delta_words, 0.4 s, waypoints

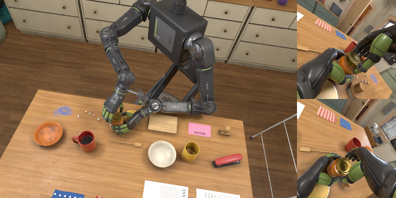R -95 1020 642, 0 100 0, -61 0 -79, 69, tips 15 5 124, 21 88 125, 4 89 125, -13 89 122, -28 91 108. L -96 1068 642, -96 25 14, 14 -1 99, 60, tips 13 -11 124, 23 -85 125, 6 -87 125, -11 -89 120, -28 -102 103. Camera 1126, 6 80 60, 100 -7 0

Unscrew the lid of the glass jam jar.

R left 2 up 1 near 2 cw 25 close 10t500506500i500497500m500495500r500495500l500493501 L right 1 down 4 near 1 tipaway 0 close 15t504442476i498534493m500520496r500511500l500499500
